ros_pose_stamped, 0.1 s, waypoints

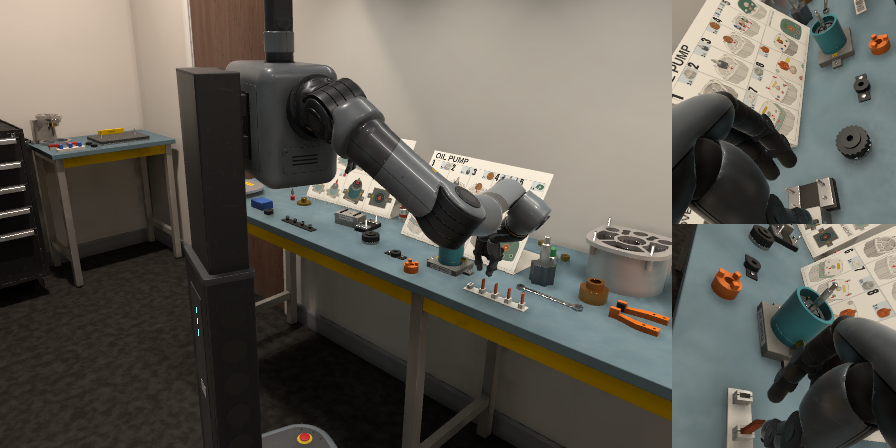R 516 -196 895, 2 8 -100, 18 98 8, 5, tips 17 31 123, 25 62 125, 6 44 75, -13 40 67. L 393 378 1038, 0 0 -100, -70 71 0, 35, tips 17 -21 124, 26 -72 125, 6 -72 125, -13 -41 67. Base. Camera -371 -1119 1443, 42 84 -34, 90 -44 1
right_pose: {position: {x: 0.5162, y: -0.1961, z: 0.8946}, orientation: {x: 0.091, y: 0.995, z: 0.041, w: 0.004}}
right_gripper: {position: 0.0051}
right_thumb: {thumb_x: 0.0171, thumb_y: 0.0310, thumb_z: 0.1234}
right_index: {index_x: 0.0248, index_y: 0.0616, index_z: 0.1252}
right_middle: {middle_x: 0.0056, middle_y: 0.0436, middle_z: 0.0747}
right_ring: {ring_x: -0.0131, ring_y: 0.0399, ring_z: 0.0670}
left_pose: {position: {x: 0.3932, y: 0.3782, z: 1.0384}, orientation: {x: 0.378, y: -0.926, z: 0.001, w: 0.003}}
left_gripper: {position: 0.0349}
left_thumb: {thumb_x: 0.0167, thumb_y: -0.0211, thumb_z: 0.1236}
left_index: {index_x: 0.0258, index_y: -0.0725, index_z: 0.1249}
left_middle: {middle_x: 0.0056, middle_y: -0.0724, middle_z: 0.1246}
left_ring: {ring_x: -0.0131, ring_y: -0.0406, ring_z: 0.0665}
base: {forward: 0.0000, left: 0.0000, turn_left: 0.000}

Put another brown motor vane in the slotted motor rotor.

right_pose: {position: {x: 0.5197, y: -0.1934, z: 0.8726}, orientation: {x: 0.092, y: 0.995, z: 0.042, w: 0.001}}
right_gripper: {position: 0.0050}
right_thumb: {thumb_x: 0.0172, thumb_y: 0.0310, thumb_z: 0.1234}
right_index: {index_x: 0.0249, index_y: 0.0615, index_z: 0.1252}
right_middle: {middle_x: 0.0056, middle_y: 0.0436, middle_z: 0.0748}
right_ring: {ring_x: -0.0131, ring_y: 0.0399, ring_z: 0.0671}
left_pose: {position: {x: 0.3924, y: 0.3779, z: 1.0384}, orientation: {x: 0.378, y: -0.926, z: 0.001, w: 0.003}}
left_gripper: {position: 0.0350}
left_thumb: {thumb_x: 0.0168, thumb_y: -0.0212, thumb_z: 0.1236}
left_index: {index_x: 0.0262, index_y: -0.0725, index_z: 0.1249}
left_ring: {ring_x: -0.0133, ring_y: -0.0408, ring_z: 0.0666}
